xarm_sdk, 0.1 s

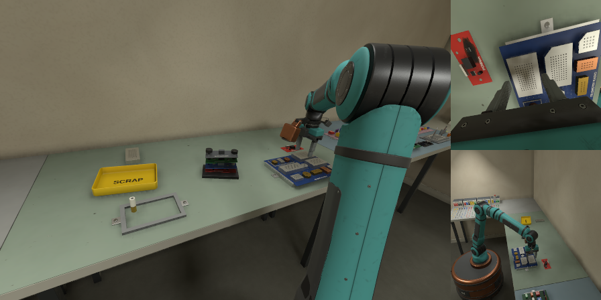R 473 -594 53, 0 0 -100, -98 20 0, 63. Base. Camera 80 245 436, 67 -60 -44, -64 -77 8
arm.set_servo_cartesian([473.2, -594.4, 52.5, 179.8, 0.2, -101.7])
arm.set_gripper_position(489)
base.move(0.0, 0.0, 0.0)

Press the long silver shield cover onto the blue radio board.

arm.set_servo_cartesian([496.3, -558.0, 74.2, 179.8, 0.2, -96.6])
arm.set_gripper_position(502)
base.move(0.0, -0.1, 0.0)
